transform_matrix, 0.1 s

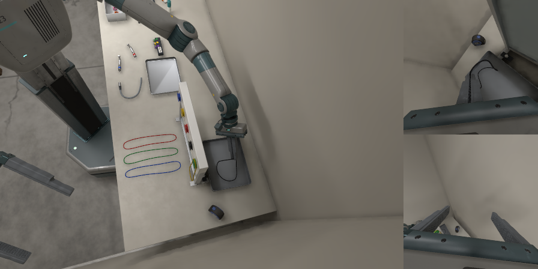R 648 -320 1462, 90 19 -39, 10 -96 -25, 128. L 885 209 980, 58 -36 -73, -81 -25 -52, 3. Base. Camera 849 -178 1949, -14 36 -92, 80 59 11
right matrix: 0.423 0.097 0.901 0.648 -0.184 -0.964 0.190 -0.320 0.888 -0.246 -0.390 1.462; gripper: 0.128
left matrix: -0.006 -0.815 0.580 0.885 -0.897 -0.251 -0.363 0.209 0.441 -0.523 -0.729 0.980; gripper: 0.003
base: 0.000 0.000 0.000

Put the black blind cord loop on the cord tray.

right matrix: 0.423 0.096 0.901 0.648 -0.184 -0.964 0.190 -0.321 0.887 -0.246 -0.390 1.462
left matrix: -0.038 -0.845 0.533 0.854 -0.906 -0.196 -0.375 0.246 0.421 -0.497 -0.759 0.934; gripper: 0.004
base: 0.000 0.000 -0.001
